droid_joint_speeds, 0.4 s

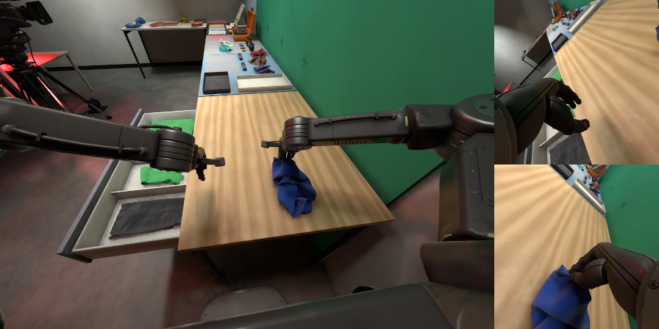R joints 106 48 -116 117 55 -71 95, 526 -194 246, -1 0 -100, 96 -28 -1, 0, tips 14 37 104, 19 43 106, 3 38 105, -10 38 102, -23 40 92. L joints 120 32 -121 128 62 -68 103, 458 75 293, 0 0 -100, -100 0 0, 30, tips 13 -18 104, 17 -61 105, 3 -61 105, -10 -61 102, -23 -63 91. Torso joints 634. Base. Head -8 48. Camera 132 -11 673, 66 -9 -74, -14 -99 0

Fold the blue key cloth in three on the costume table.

[0.13, 0.03, 0.01, 0.07, 0.07, -0.03, -0.04, 0.99, 0.000, 0.000, 0.000, 0.000, 0.000, 0.000, 0.000, 0.000, 0.000, 0.000, 0.000, 0.000, 0.000, 0.000, 0.000, 0.03, 0.17, -0.04, 0.07, -0.03, 0.01, -0.09, 0.62, 0.000, 0.000, 0.000, 0.000, 0.000, 0.000, 0.000, 0.000, 0.000, 0.000, 0.000, 0.000, 0.000, 0.000, 0.000, -0.004, 0.000, 0.000, 0.000, 0.00, 0.00]
